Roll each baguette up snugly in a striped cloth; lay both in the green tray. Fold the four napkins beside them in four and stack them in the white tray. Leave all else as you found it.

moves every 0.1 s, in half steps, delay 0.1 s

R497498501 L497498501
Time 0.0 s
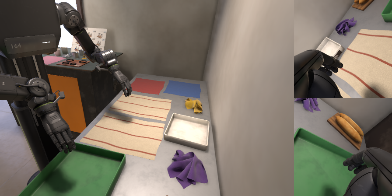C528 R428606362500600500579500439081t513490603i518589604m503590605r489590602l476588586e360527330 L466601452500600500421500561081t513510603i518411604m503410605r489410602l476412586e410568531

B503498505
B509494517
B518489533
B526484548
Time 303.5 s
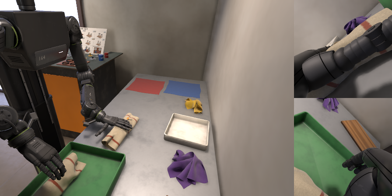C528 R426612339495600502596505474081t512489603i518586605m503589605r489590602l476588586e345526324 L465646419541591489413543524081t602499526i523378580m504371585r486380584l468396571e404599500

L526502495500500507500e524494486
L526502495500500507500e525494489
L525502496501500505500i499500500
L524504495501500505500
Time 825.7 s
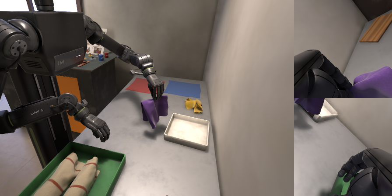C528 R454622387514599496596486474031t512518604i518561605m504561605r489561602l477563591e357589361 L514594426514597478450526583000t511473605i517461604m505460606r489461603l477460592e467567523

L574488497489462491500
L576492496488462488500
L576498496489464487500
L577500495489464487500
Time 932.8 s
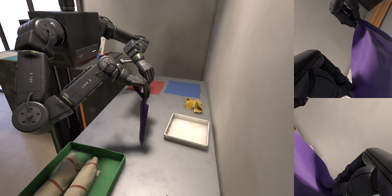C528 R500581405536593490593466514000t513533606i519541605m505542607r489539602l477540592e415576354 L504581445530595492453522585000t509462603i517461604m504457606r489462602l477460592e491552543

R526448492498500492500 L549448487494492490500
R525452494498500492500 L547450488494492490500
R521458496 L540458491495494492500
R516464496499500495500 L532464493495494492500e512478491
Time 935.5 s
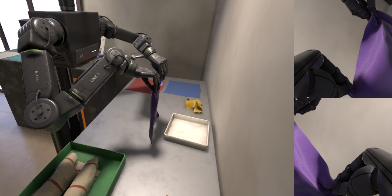C528 R510573403540591489591461514000t513533606i519541605m505542607r489539602l477540592e424574355 L521573442537592490448529580000t509461603i517462604m504457606r489462602l477460592e495548540

R486554512502500508500 L486554512502500508500
R474554517502500508500 L474554517502500508500
R463552520502500508500 L464552518502500508500
R457552521501500510500 L456552520504500509500
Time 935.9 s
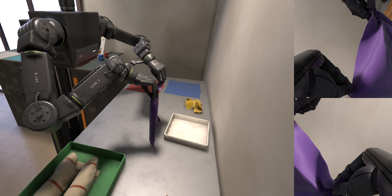C528 R508582405536593491593465514000t513533606i519541605m505542607r489539602l477540592e420577357 L518582444533594491447526581000t509461603i517462604m504457606r489462602l477460592e492552542

R452552523503500511500 L453552521503500511500e483516518
R450552522503500511500e468510502 L452552523503500511500
R450552522503500511500 L450552522503500511500
R452552523503500511500 L450552522503500511500
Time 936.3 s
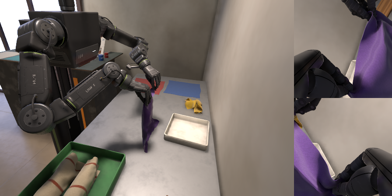C528 R500591408531595492595470513000t513533606i519541605m505542607r489539602l477540592e414580358 L511591447527596493446522581000t509461603i517462604m504457606r489462602l477460592e489555545

R451552524503500511500 L449552523503500511500
R449552523503500511500 L451552524503500511500
R450550522503500511500 L450550522503500511500
R450550522503500511500 L450550522504500509500
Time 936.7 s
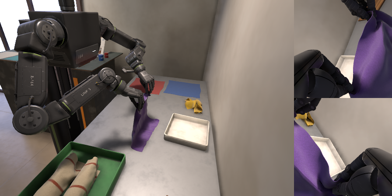C528 R492600412525597493596476513000t513533606i519541605m505542607r489539602l477540592e408582359 L503600451521598494444517581000t508459602i517464603m504455607r489462602l477460592e485559548

R452552523503500511500 L450552522504500509500t507483492
R449552523503500511500 L449552523504500509500
R449552523503500511500 L449550523501500510500
R449550523502500508500 L449550523502500508500
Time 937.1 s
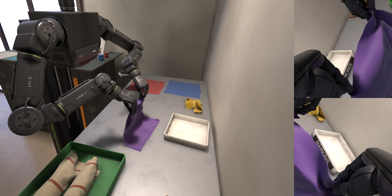C528 R484609416519598495598482513000t513533606i519541605m505542607r489539602l477540592e402584361 L494609455516599496444512582000t508458602i517465603m504455607r489462602l477460592e480562551

R449550523502500508500 L449550523502500508500e477512515
R449550523502500508500 L449550523502500508500m500512494
R450550522503500511500 L449550523502500508500
R450550522503500511500 L450550522502500508500
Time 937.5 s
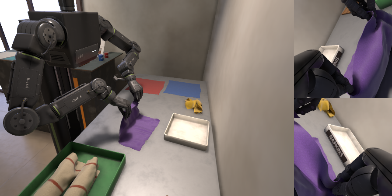C528 R476618420514599496598486512000t513533606i519541605m505542607r489539602l477540592e396585363 L486617459511599497443509582000t508458602i517465603m505454607r489462602l477460592e476565554

R449550523503500511500 L449550523502500508500
R449550523504500509500 L447550522502500508500
R449550523504500509500e473500510 L449550523504500509500
R449548523503500511500 L449548523504500509500
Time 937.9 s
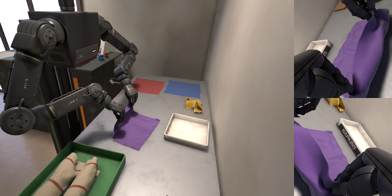C528 R467626424508600498599492512000t513533606i519541605m505542607r489539602l477540592e390586365 L477626463506600498443505582000t508458602i517465603m505454607r489462602l477460592e471567556

R453546521501500510500 L453544521502500508500
R458540520501500510500 L457540519502500508500
R465532516502500508500 L463534515
R472524512 L472524512
